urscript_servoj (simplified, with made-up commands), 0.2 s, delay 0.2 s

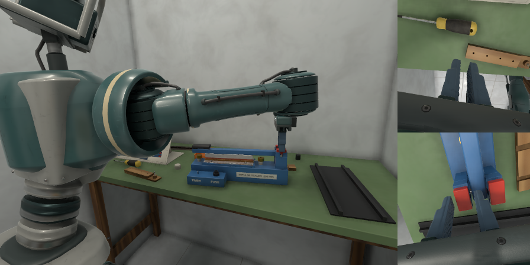R joints 100 64 -101 76 -85 89 -88, 501 -458 149, 0 0 -100, 99 17 0, 30. L joints 109 53 -103 110 -79 89 -133, 426 230 186, 0 0 -100, -16 -99 0, 11. Torso joints 362. Base. Camera -276 -506 391, 87 43 -23, 43 -90 -6
right: servoj([1.7414, 1.1114, -1.7595, 1.3188, -1.4879, 1.5545, -1.5382])
right: rq_move(186)
left: servoj([1.9027, 0.9305, -1.7966, 1.9274, -1.3736, 1.5469, -2.3263])
left: rq_move(228)
set_torso([0.362])
set_base([0.000, 0.000, 0.0000])

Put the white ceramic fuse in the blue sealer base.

right: servoj([1.7602, 1.1107, -1.7512, 1.3295, -1.4856, 1.5845, -1.5402])
set_base([0.000, 0.000, -0.0003])
